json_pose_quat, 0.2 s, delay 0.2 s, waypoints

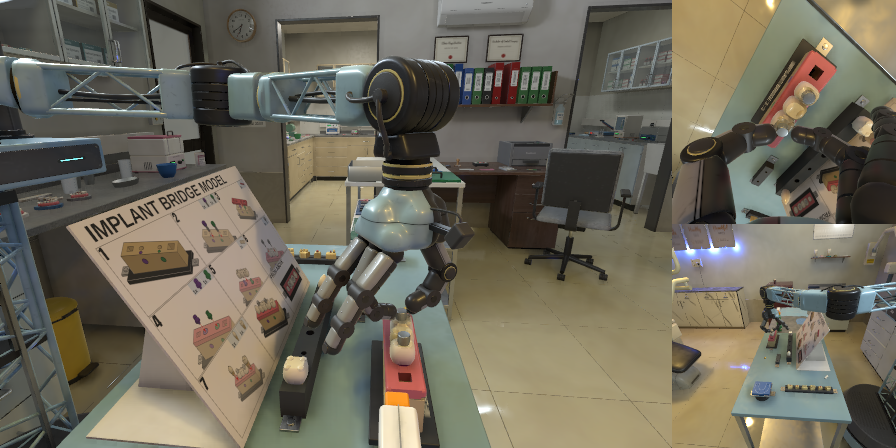R 898 -41 965, 0 0 -100, -78 -62 0, 17, tips 0 -22 157, 30 115 165, 0 19 160, -30 115 164. Camera 917 -481 1224, -23 93 -29, 97 23 -1
{"arm": {"position": [0.898, -0.041, 0.965], "rotation": [0.001, 0.900, -0.435, 0.001], "gripper": 0.017, "thumb": [0.000, -0.022, 0.157], "index": [0.030, 0.115, 0.165], "middle": [0.000, 0.019, 0.160], "ring": [-0.030, 0.115, 0.164]}}

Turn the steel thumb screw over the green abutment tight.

{"arm": {"position": [0.898, -0.040, 0.965], "rotation": [0.001, 0.960, -0.280, 0.002], "gripper": 0.018, "index": [0.030, 0.123, 0.159], "middle": [0.000, 0.018, 0.160], "ring": [-0.030, 0.123, 0.157]}}
